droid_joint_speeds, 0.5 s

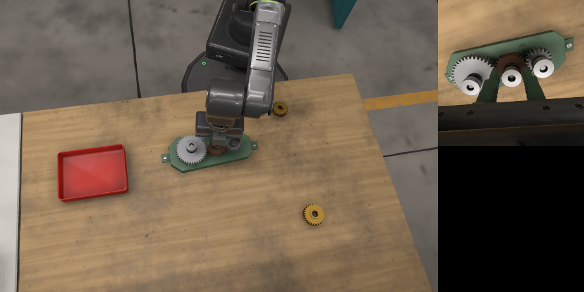R joints -10 34 74 0 72 -5, 590 30 74, 0 0 -100, -27 96 0, 35. Torso joints 345. Base. Camera 952 85 929, -38 -5 -92, -29 96 7

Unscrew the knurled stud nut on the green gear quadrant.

[0.00, 0.01, -0.02, 0.01, 0.02, 2.07, 0.68, 0.000, 0.000, 0.000, 0.000]
